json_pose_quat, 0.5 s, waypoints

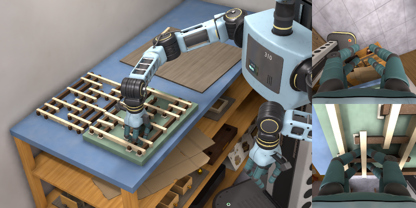R 550 -112 840, 0 0 -100, -87 -50 0, 6, tips 18 -12 130, 19 10 130, -19 11 130, -19 -11 130. L 342 331 944, 1 -1 -100, 100 6 1, 20, tips 19 18 131, 19 -18 131, -19 -18 131, -19 18 131. Base. Camera 956 1053 1911, -31 -74 -60, -90 42 -6
{"right": {"position": [0.550, -0.112, 0.840], "rotation": [0.001, -0.866, 0.500, 0.002], "gripper": 0.006, "thumb": [0.018, -0.012, 0.130], "index": [0.019, 0.010, 0.130], "middle": [-0.019, 0.011, 0.130], "ring": [-0.019, -0.011, 0.130]}, "left": {"position": [0.342, 0.331, 0.944], "rotation": [0.006, 0.687, 0.726, 0.000], "gripper": 0.020, "thumb": [0.019, 0.018, 0.131], "index": [0.019, -0.018, 0.131], "middle": [-0.019, -0.018, 0.131], "ring": [-0.019, 0.018, 0.131]}, "base": [0.000, 0.000, 0.000]}

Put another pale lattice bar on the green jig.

{"right": {"position": [0.550, -0.112, 0.838], "rotation": [0.002, -0.863, 0.505, -0.001], "gripper": 0.016, "thumb": [0.018, -0.016, 0.130], "index": [0.019, 0.016, 0.130], "middle": [-0.019, 0.016, 0.130], "ring": [-0.019, -0.015, 0.131]}, "left": {"position": [0.343, 0.331, 0.944], "rotation": [0.004, 0.690, 0.724, 0.001], "thumb": [0.019, 0.017, 0.131], "index": [0.019, -0.017, 0.131], "ring": [-0.019, 0.017, 0.130]}}
